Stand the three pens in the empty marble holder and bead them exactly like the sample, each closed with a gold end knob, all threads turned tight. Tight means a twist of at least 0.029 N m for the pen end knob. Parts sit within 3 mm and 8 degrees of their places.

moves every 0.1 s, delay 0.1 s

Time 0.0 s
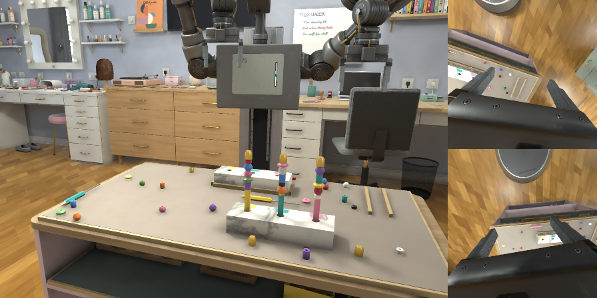C514 R499503555500600500598500479110e454415605 L602519501500600500598500478110e642441549

hold
R500498500 L500498500
R500493500e500493500 L500492500e500493500
R500485500e500485500 L500485500e500485500
R500479501e500479500 L500479501e500479500
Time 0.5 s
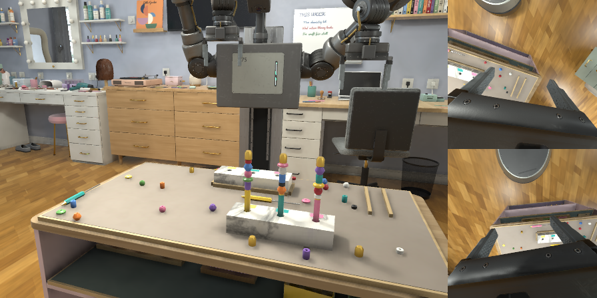C514 R499500555500600500598500479110e454414605 L602517501500600500598500478110e642440549

R500474501e500477502 L500474501e499477501
R500475500e500478502 L500475500e499477501
R500476500e500479501 L499476500e499478501
R500479500e500479500 L500479500e500479500
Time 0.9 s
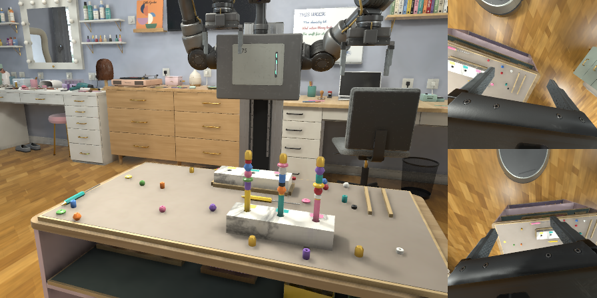C514 R499490555500600500598500479110e454405605 L602506501500600500598500479110e642431550

R500480500e500479500 L500480500e500479500
R500480500e500479499 L500480500e500480500
R500480500e500480500 L500480500e500480500
R500480500e500480500 L500480500e500480500
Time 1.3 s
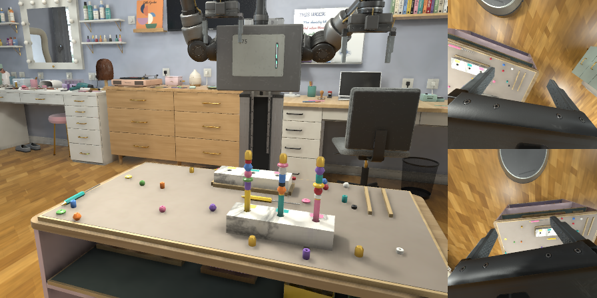C514 R499481555500600500598500479110e454396606 L602497501500600500598500478110e642422550

R500480500e500480500 L500480500e500480500
R500481501e500480500 L500481500e500481499
R500484501e499480498 L500483500e501482499
R500489500e499484496 L500489500e502485498
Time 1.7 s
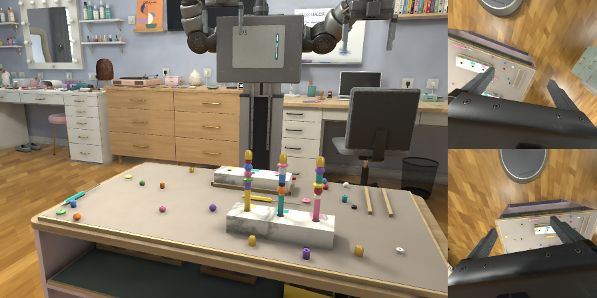C514 R499472555500600500598500479110e454387606 L602489501500600500598500478110e642413550

hold
hold
hold
hold
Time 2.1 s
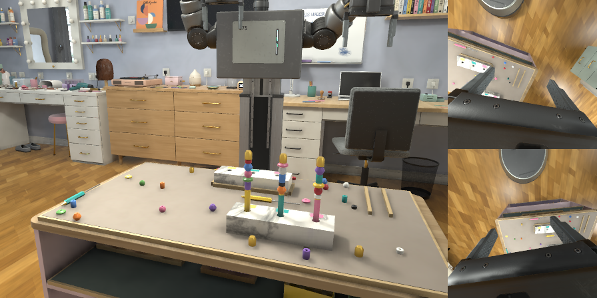C514 R499471555500600500598500479110e454383604 L602488501500600500598500478110e642409549

hold
B500500502
B503500509
R500500500 B507500522
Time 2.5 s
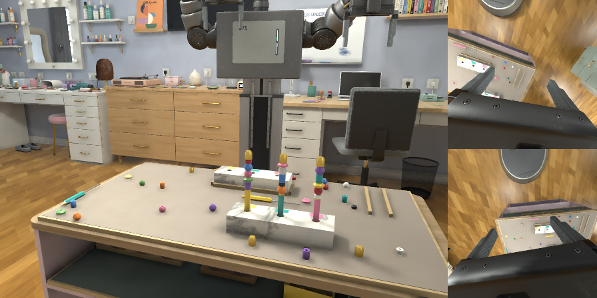C514 R499471555500600500598500479110e454383604 L603487501500600500598500479110e642409549

L501500500 B511500536
L502501499 B514501548
B517501557
R502500500 L502500500 B520501565
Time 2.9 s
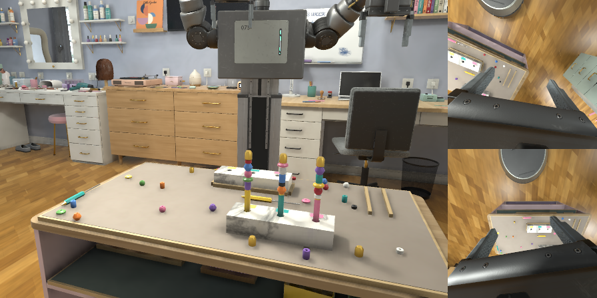C514 R508471545500600500600500491110e457383592 L618487505500600500600500491110e650409555

B521501571
R501500499 B522502574
L501500501 B522502574
B522502571
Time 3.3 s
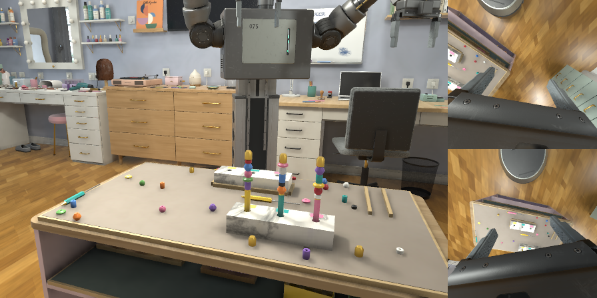C514 R530471531500600500599500513110e469383566 L645487515500600500599500513110e665409571

R500499501 L500500501 B520501566
B518501559
L498499500 B515501551
B512501539
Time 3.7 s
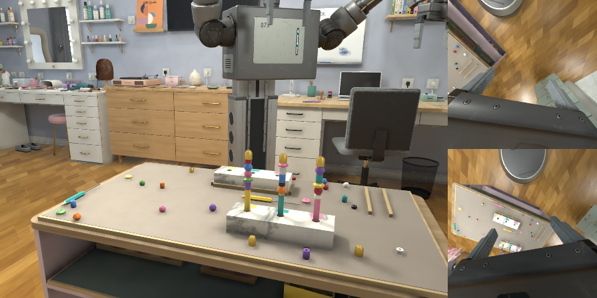C514 R551471522500600500595500532110e485383544 L667488529500600500595500531110e676409589

B508501526
R498500500 L498499500 B504500512
R497500500 L498499499 B506500497
B517500482
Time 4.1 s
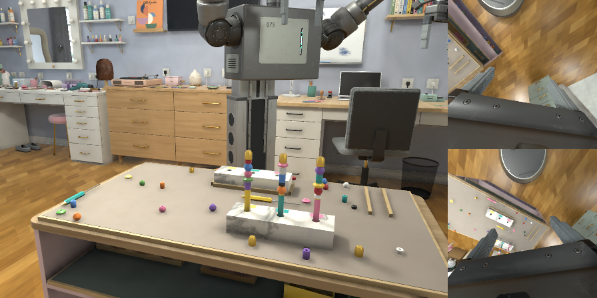C514 R558471520500600500593500538110e493383535 L674488534499600500593501538110e679409597

B531499467
R501502494 L500502493 B544498453
B553498445
B557497443
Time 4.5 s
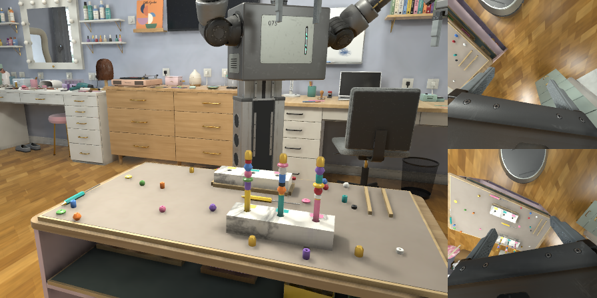C514 R552470505500600500596500528110e490383529 L669487507500600500596501527110e681409573

B556497442
B549498450
R498499503 B538499462
B525499474
